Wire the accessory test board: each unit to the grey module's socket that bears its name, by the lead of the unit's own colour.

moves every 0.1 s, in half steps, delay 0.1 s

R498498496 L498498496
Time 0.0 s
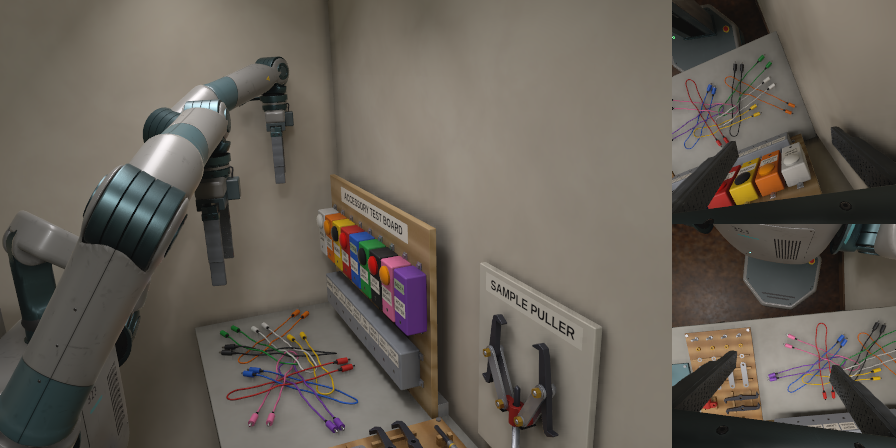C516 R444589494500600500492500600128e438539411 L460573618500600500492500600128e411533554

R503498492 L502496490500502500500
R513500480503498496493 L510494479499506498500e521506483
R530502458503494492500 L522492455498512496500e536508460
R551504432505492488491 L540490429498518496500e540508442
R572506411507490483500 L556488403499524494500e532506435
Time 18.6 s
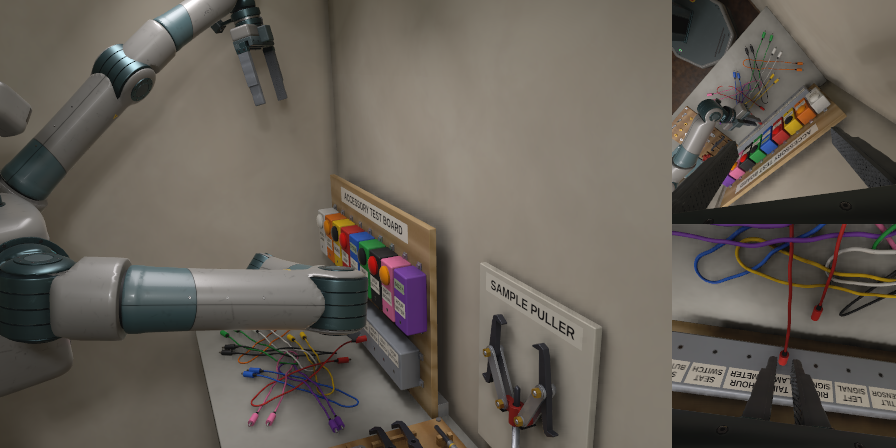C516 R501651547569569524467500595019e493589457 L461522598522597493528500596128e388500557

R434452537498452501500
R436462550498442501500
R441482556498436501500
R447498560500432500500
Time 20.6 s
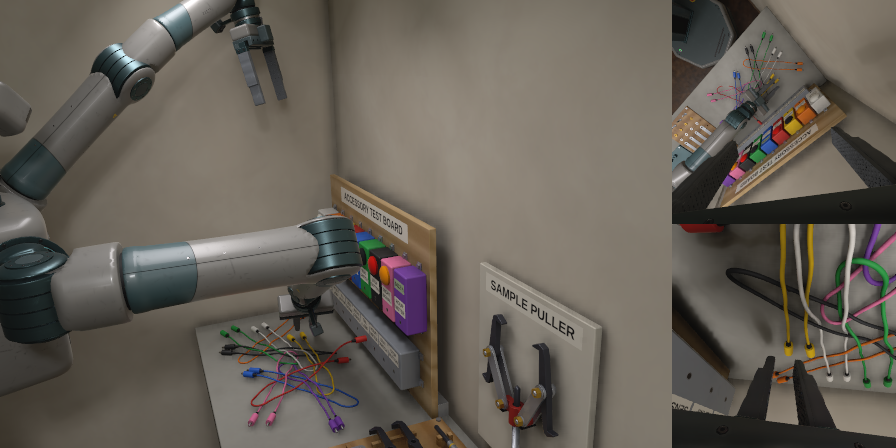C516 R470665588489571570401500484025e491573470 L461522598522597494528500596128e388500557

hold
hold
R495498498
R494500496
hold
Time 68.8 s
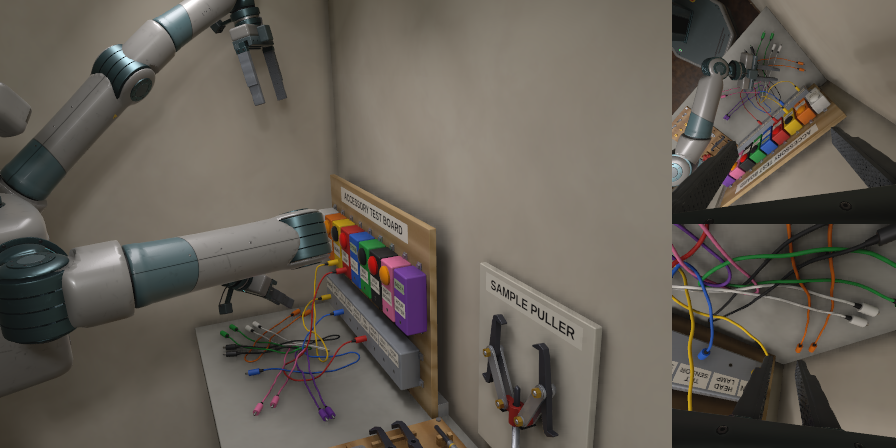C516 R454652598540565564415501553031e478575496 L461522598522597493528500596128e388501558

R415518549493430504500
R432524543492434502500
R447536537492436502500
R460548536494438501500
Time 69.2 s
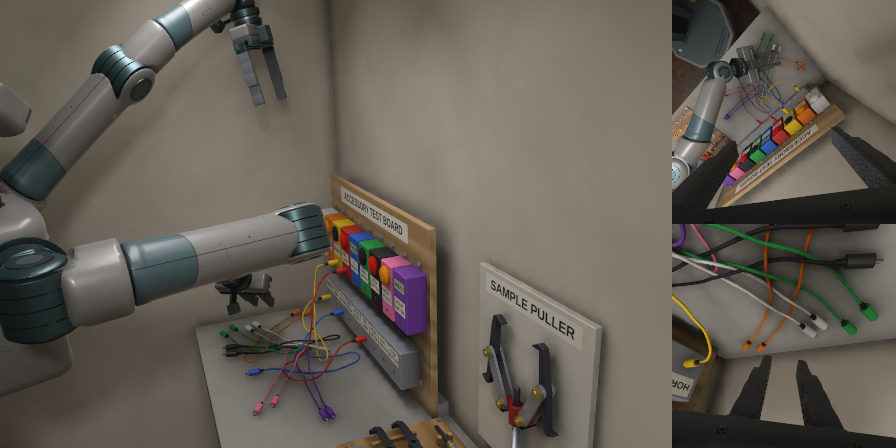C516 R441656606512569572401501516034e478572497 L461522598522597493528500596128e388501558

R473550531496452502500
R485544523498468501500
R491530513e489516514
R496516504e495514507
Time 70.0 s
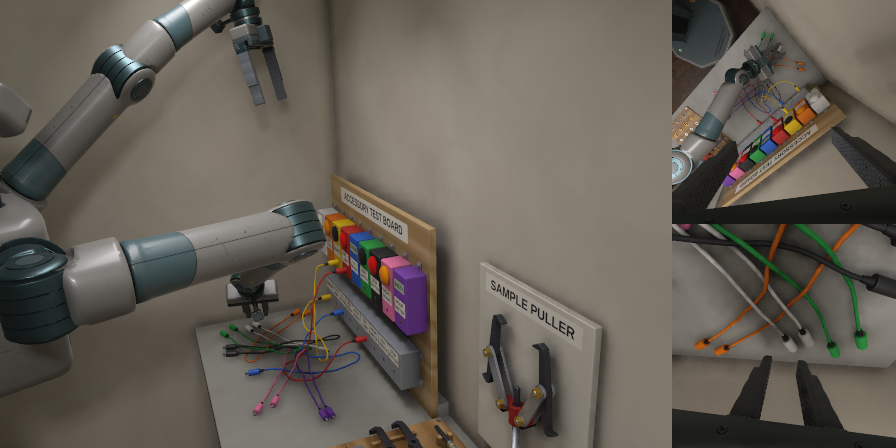C516 R436666612492570570401501488034e476574500 L461522598522597493528500596128e388501558

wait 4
R500508496500498500500
R499516494498496501500
R499526494
R498530496
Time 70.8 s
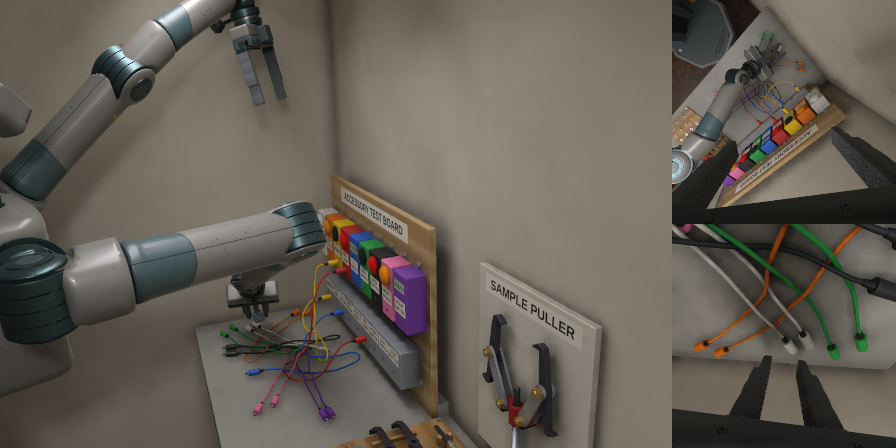C516 R436668611491571570401500487034e476575500 L461522598522597493528500596128e388501558

R498530496500498500500
R496526497e502534495
hold
R498512496
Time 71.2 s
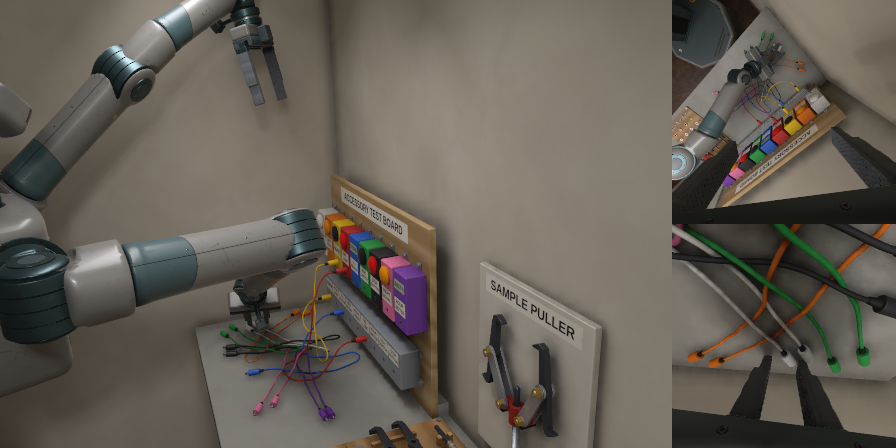C516 R436671611490570570401500486034e476579500 L461522598522597493528500596128e388501558

R498512496497500499466
hold
R497508499499500498500
hold
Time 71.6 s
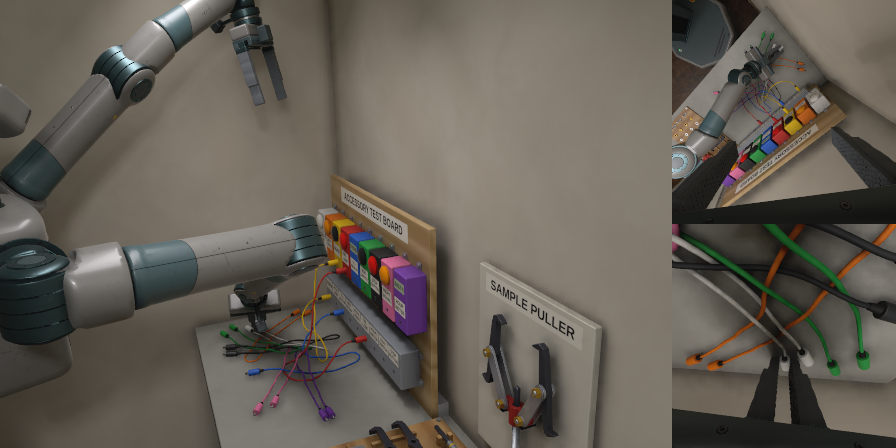C516 R436672611490571570401500486013e476580499 L461522598522597493528500596128e388501558

hold
hold
hold
R498494501
R496482502
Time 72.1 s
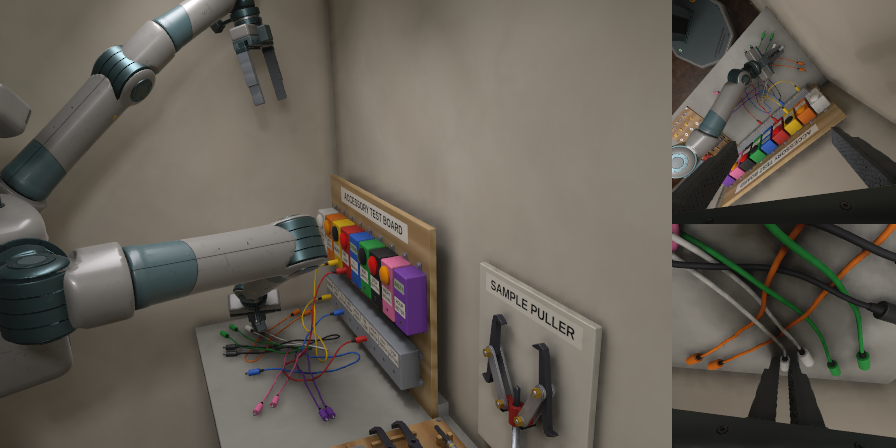C516 R436672611490571570401500486012e476580499 L461522598522597493528500596128e388501558

R500460500498504501500
R504438496500512500500
R515420486500528500500
R529412477502546499500
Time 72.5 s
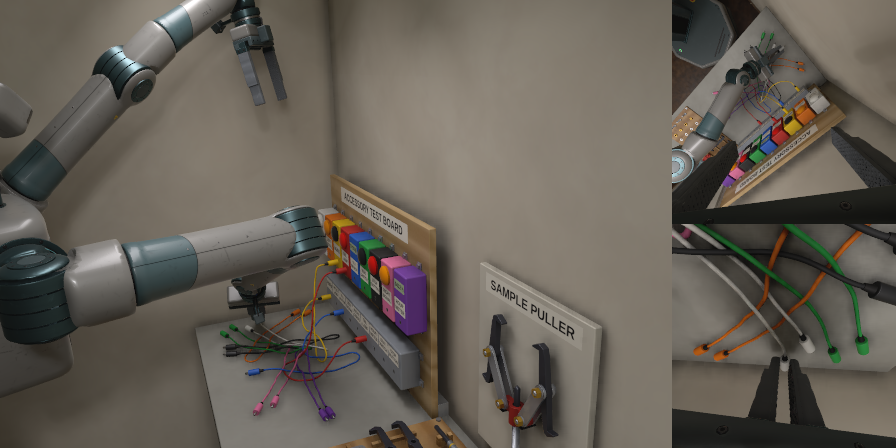C516 R437665611494571570400500492012e477575499 L461522599522597493528500596128e388501558

R540420473504558498500
R551436472504566498500
R562456471504568498500e496508504
R572470469504570498500e491506513
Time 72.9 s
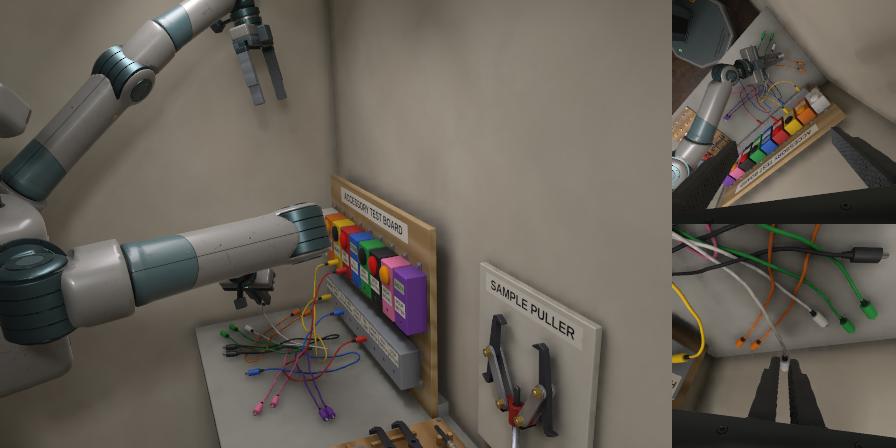C516 R445653606519570569404500527012e478574496 L461522598522597493528500596128e388501558

R586480462500570500500
R597486456496570502500
R597490456495570503500
R589494460496568502500
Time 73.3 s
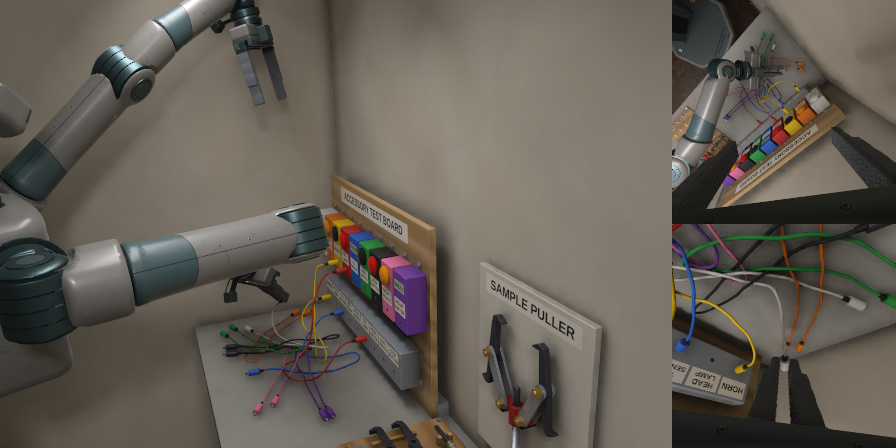C516 R458651601541571557419500559012e477574498 L461522598522597493528500596128e388501558

R576500469501566497500
R568506480502564495500
R568518488501560497500
R571526494498556501500
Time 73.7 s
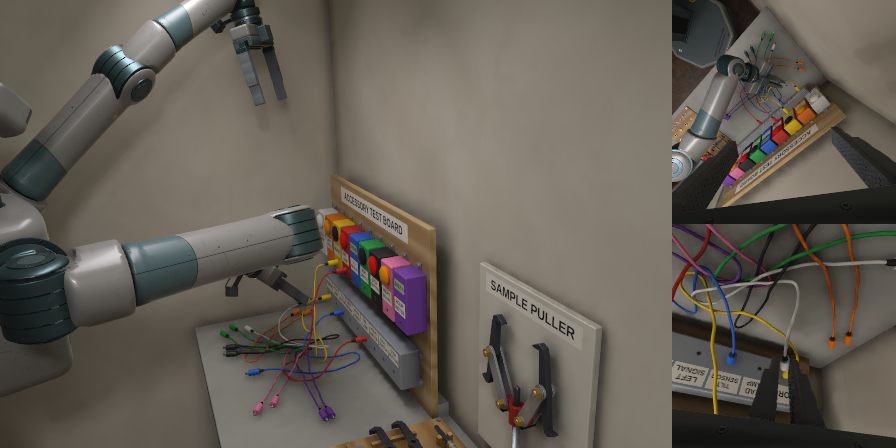C516 R473652596562571535451500587012e473577504 L461522598522597494528500596128e388501558

R564526497497542504500
R547518501499526503500
R528510502
hold
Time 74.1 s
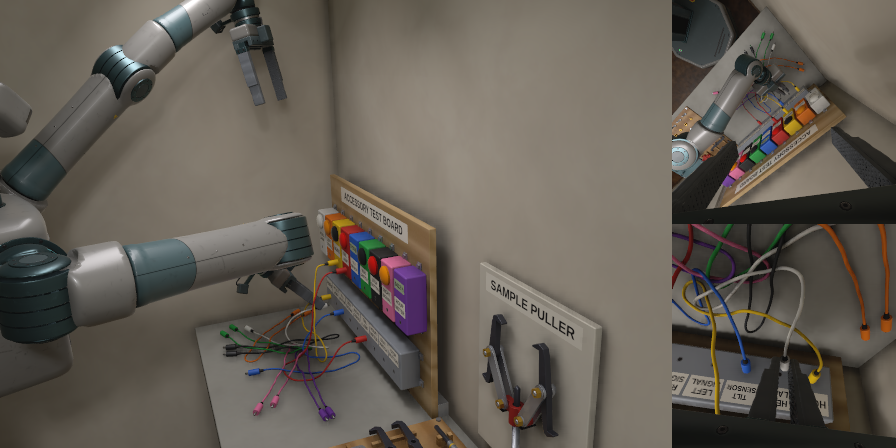C516 R483656596566572521468501595012e470581507 L461522599522597493528500596128e388501558

hold
hold
hold
hold
R501494497500512500500
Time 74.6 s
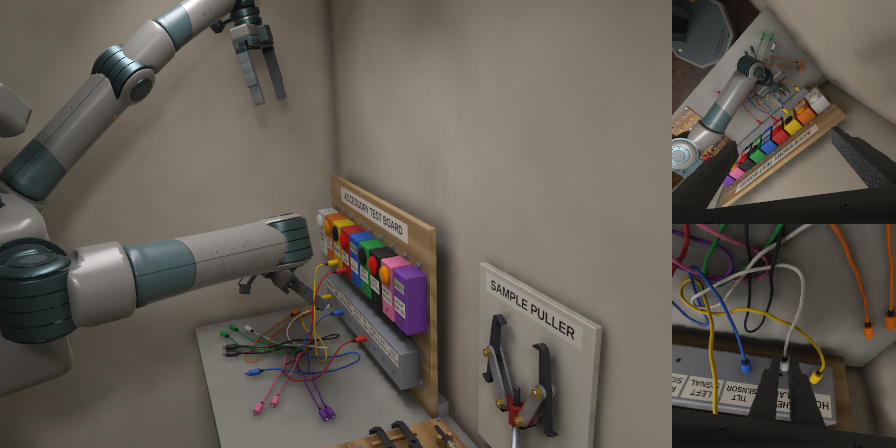C516 R483656597566572522468500595012e470581507 L461522598522597493528500596128e388501558

R503490496500524500500
R503490496500524500500
R504492498
R509496500
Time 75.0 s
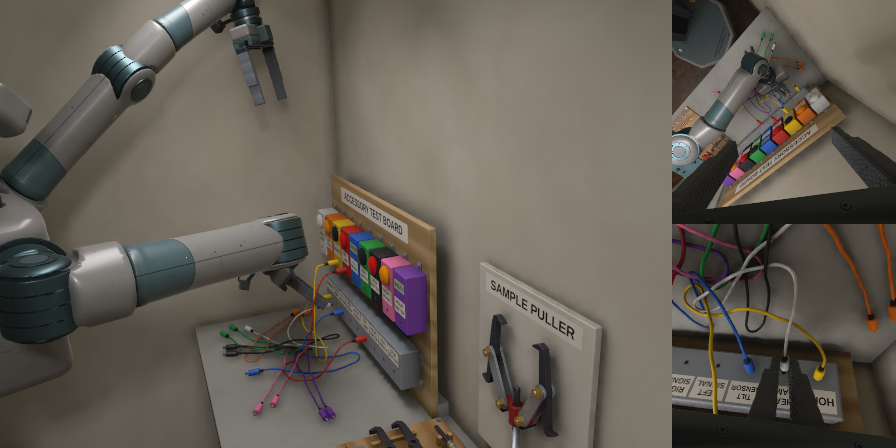C516 R484655596568572514479501598012e466581511 L461522599522597493528500596128e388501558

R517496503
R520498504
R522498505
R523498506
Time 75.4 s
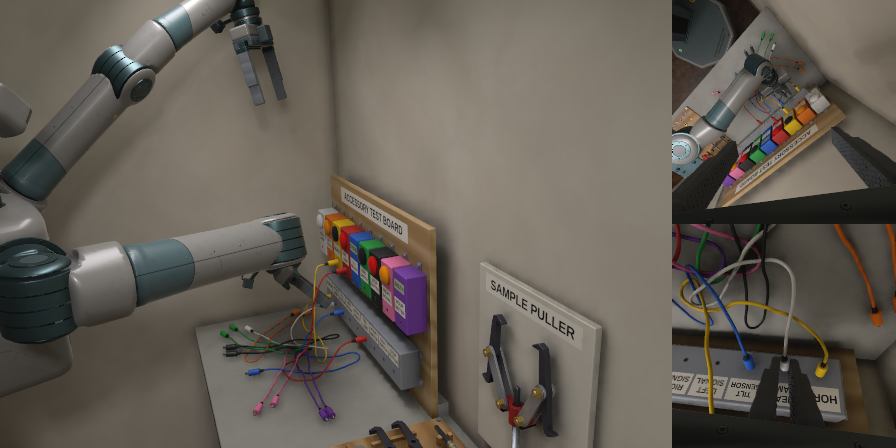C516 R486655597568572513480501598012e466581511 L461522598522597493528500596128e388501558

R529496508
hold
hold
R513498498
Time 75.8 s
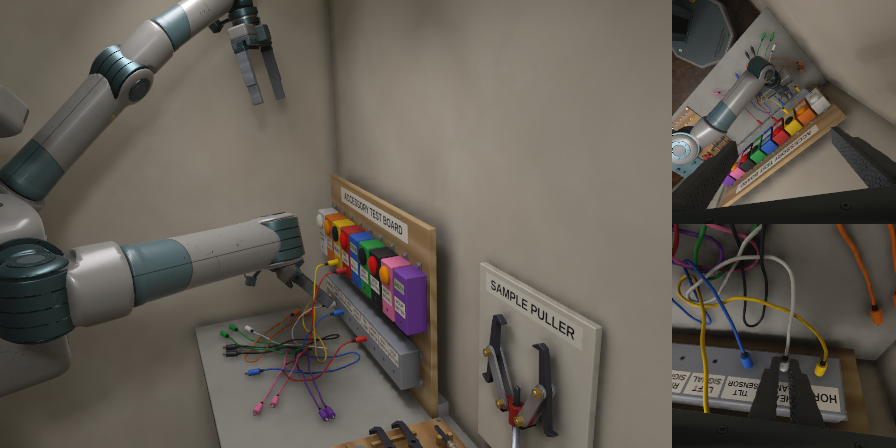C516 R487655598566574513480501598012e466581511 L460522598522597494528500596128e388501558

R503498496
hold
hold
R503496496
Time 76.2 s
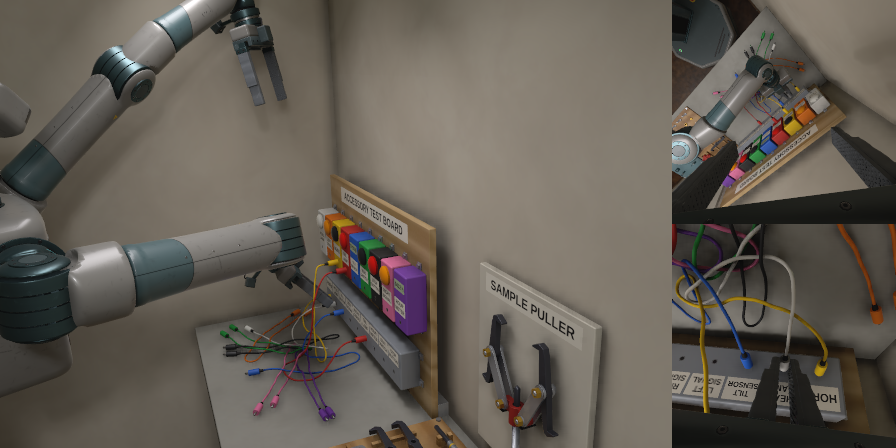C516 R487655598567573514479500598012e466581511 L461522599522597493528500596128e388501558

hold
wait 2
R511496499
R518496500
R524496504
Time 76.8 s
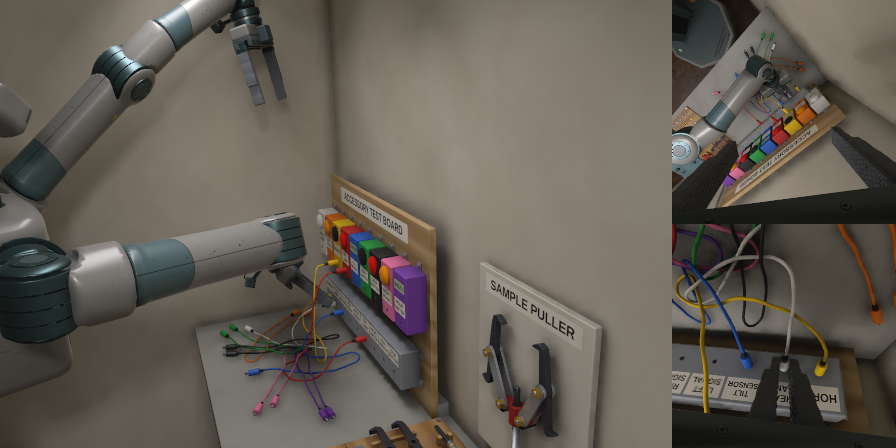C516 R487655598567573514479500598012e466581511 L461522598522597493528500596128e388501558

R530498505
R530498505
hold
hold
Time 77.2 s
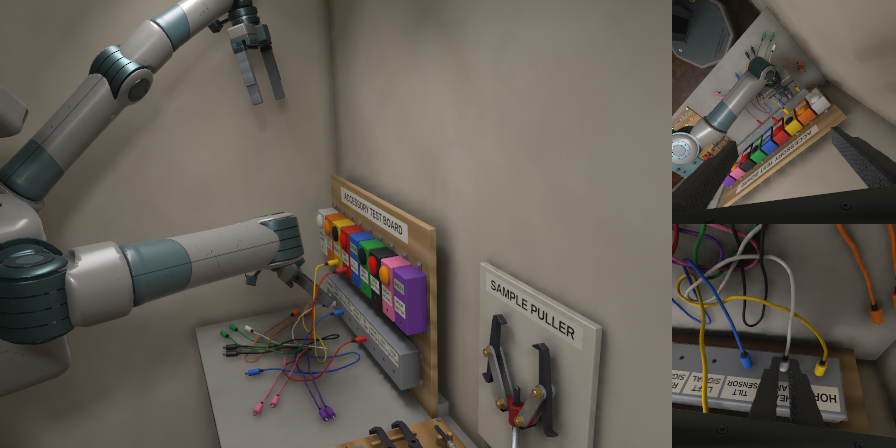C516 R487655598566574513480501598012e466581511 L460522598522597494528500596128e388501559

R523498502
R513498498
R502498495
R499498494
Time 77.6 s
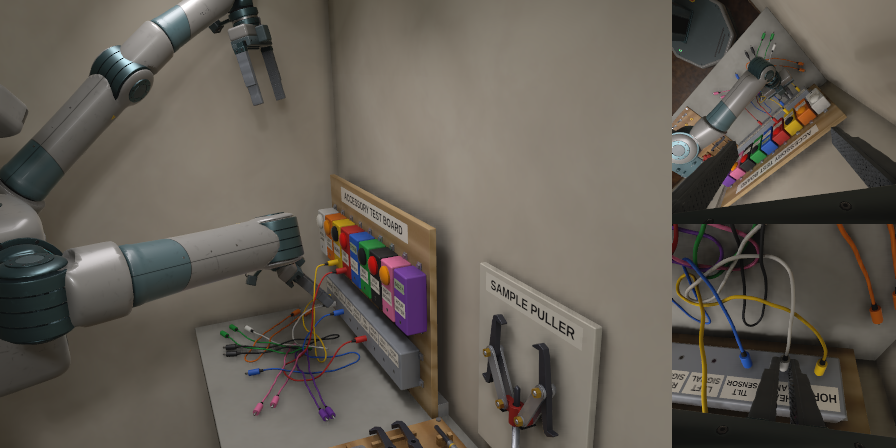C516 R487655598566574513479501598012e466581511 L461522598522597493528500596128e388501559

hold
hold
hold
hold
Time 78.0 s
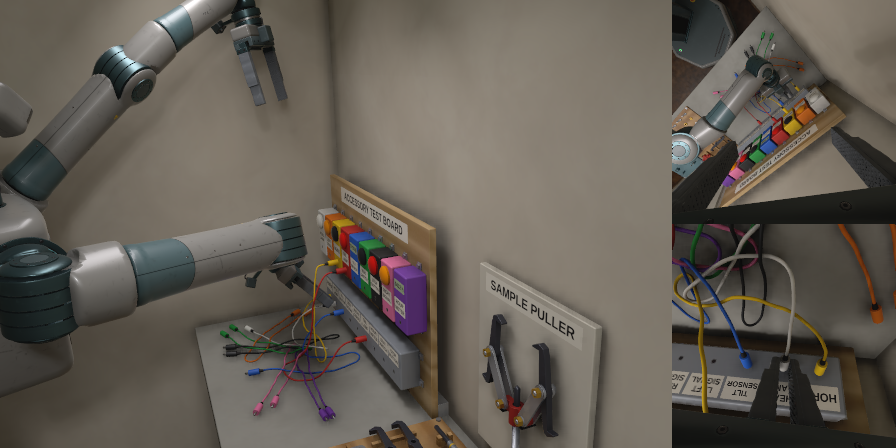C516 R487655598567572514479500598012e466581511 L461522599522597493528500596128e388501558

hold
R493496490
R483496488
R473496487
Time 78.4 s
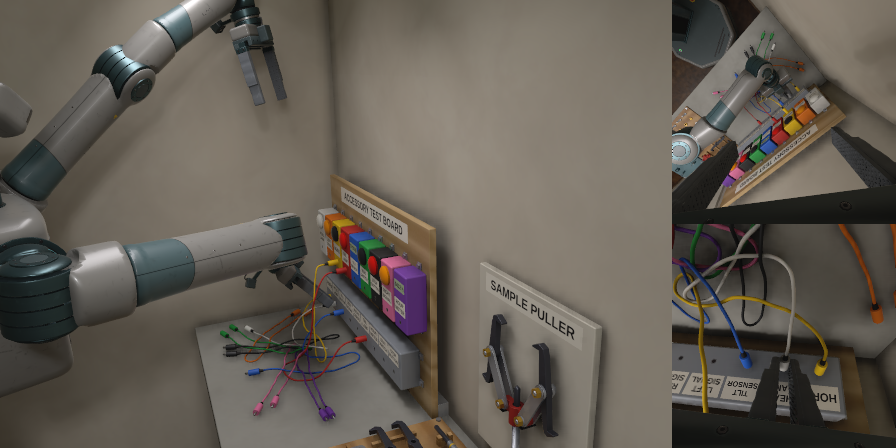C516 R487655598568572515479500598012e467581511 L461522599522597493528500596128e388501558

R465496484
R463496485
R474496488
hold
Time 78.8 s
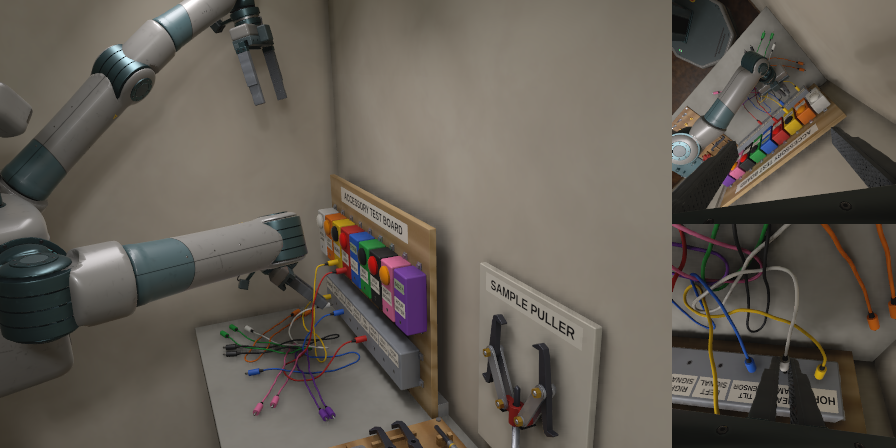C516 R482654596568572514480500598012e466581511 L461522598522597494528500596128e388501558

hold
hold
hold
R496496497
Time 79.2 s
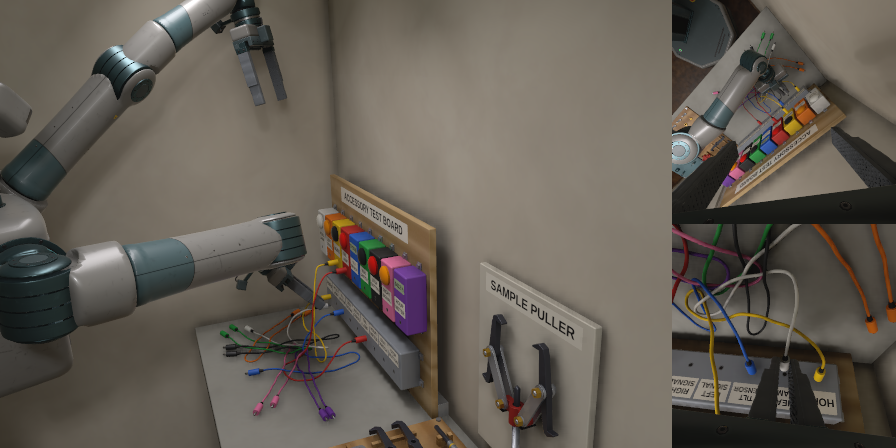C516 R482655596568572514480501598012e466581511 L461522599522597493528500596128e388501558

hold
hold
R504498498500486500500
R506498499500474500500
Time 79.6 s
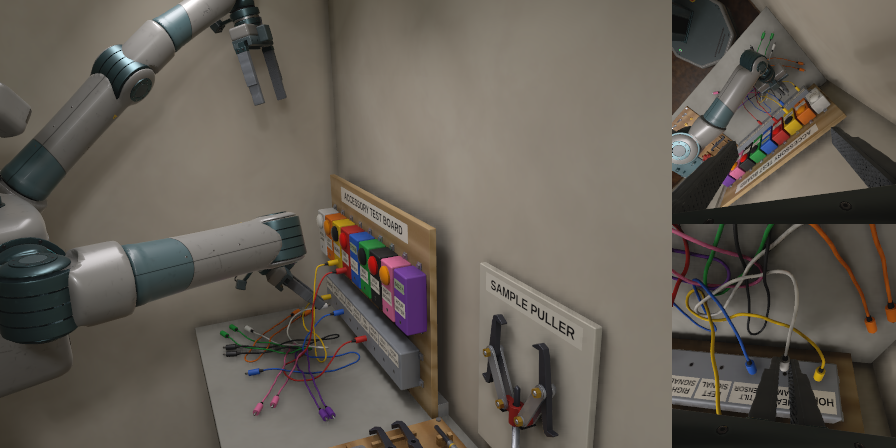C516 R482655596568572515478501598012e467581511 L461522598522597493528500596128e388501558

R513496498500474500500
R513496500
R517498503
R518498504
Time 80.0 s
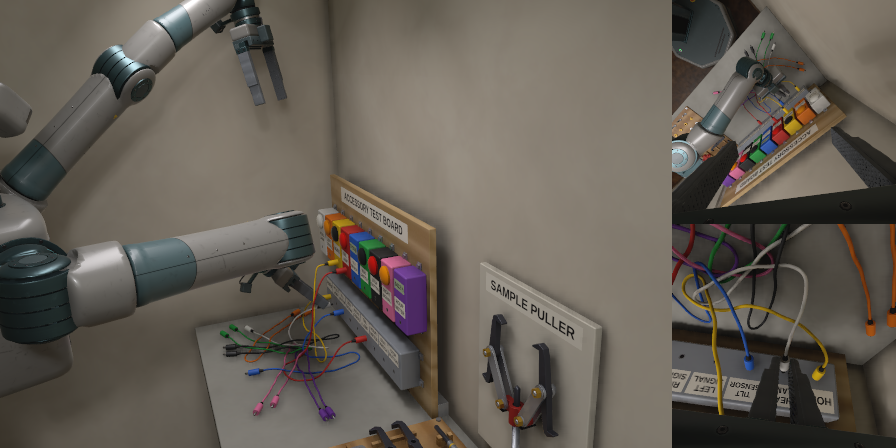C516 R484655596566572522468500595012e470579507 L461522598522597493528500596128e388501558

R519498506
R521498505
R523498506
R526498507
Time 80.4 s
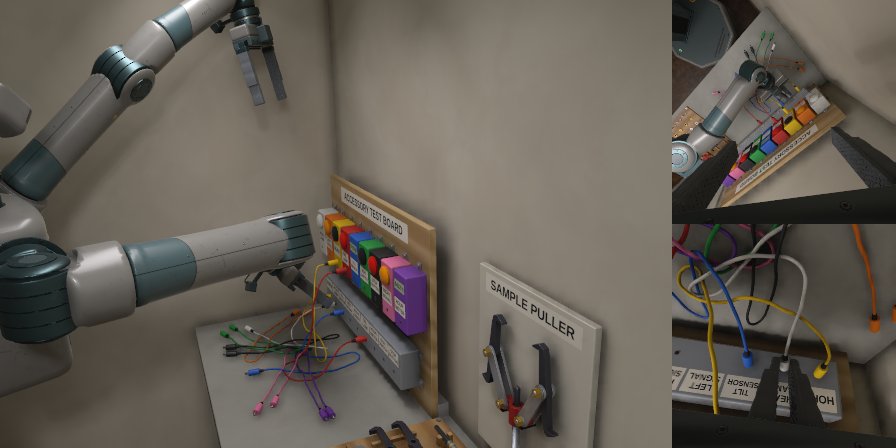C516 R487655597565573522467501595012e471579506 L461522598522597493528500596128e388501558

R523496506
hold
R506498499
R497498495
